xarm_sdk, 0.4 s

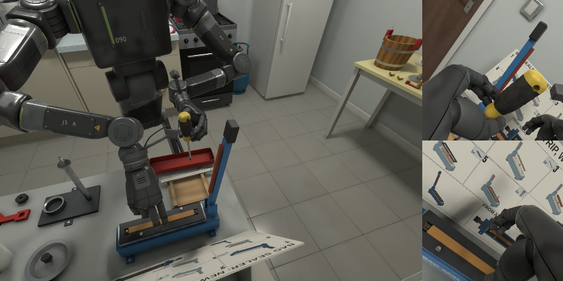R 551 -150 147, -1 1 -100, 99 -16 -1, 73, tips 15 2 125, 24 90 125, 6 90 126, -10 40 66, -21 39 59. L 423 13 238, 67 -71 -21, -72 -69 0, 20, tips 15 -29 124, 24 -64 125, 6 -65 125, -10 -43 56, -22 -42 51. Base. Camera 877 -176 659, -63 38 -68, 52 85 -1
right.set_servo_cartesian([551.5, -149.5, 146.8, -179.6, -0.3, 81.0])
right.set_gripper_position(646)
right.move_thumb(14.6, 2.5, 124.5)
right.move_index(23.8, 90.4, 125.5)
right.move_middle(6.0, 90.5, 125.7)
right.move_ring(-9.8, 40.3, 66.0)
right.move_little(-21.4, 39.0, 59.3)
left.set_servo_cartesian([422.9, 12.8, 238.0, 178.9, -77.9, -45.3])
left.set_gripper_position(180)
left.move_thumb(15.5, -29.0, 124.2)
left.move_index(23.6, -63.7, 124.9)
left.move_middle(5.6, -65.0, 124.5)
left.move_ring(-10.0, -42.7, 56.0)
left.move_little(-21.9, -42.0, 50.6)
base.move(0.0, 0.0, 0.0)

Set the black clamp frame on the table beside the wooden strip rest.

right.set_servo_cartesian([550.5, -148.5, 128.4, -180.1, 0.0, 75.6])
right.set_gripper_position(644)
right.move_thumb(14.5, 2.4, 124.5)
right.move_index(23.8, 90.6, 125.5)
right.move_middle(6.0, 90.6, 125.7)
right.move_ring(-9.8, 40.3, 66.2)
right.move_little(-21.2, 39.1, 59.0)
left.set_servo_cartesian([435.3, 147.1, 237.8, 179.7, -78.2, -38.0])
left.set_gripper_position(50)
left.move_thumb(17.0, -45.8, 119.2)
left.move_index(23.0, -56.9, 122.7)
left.move_middle(5.7, -57.4, 121.9)
left.move_ring(-10.1, -42.9, 56.0)
left.move_little(-21.4, -41.6, 50.9)
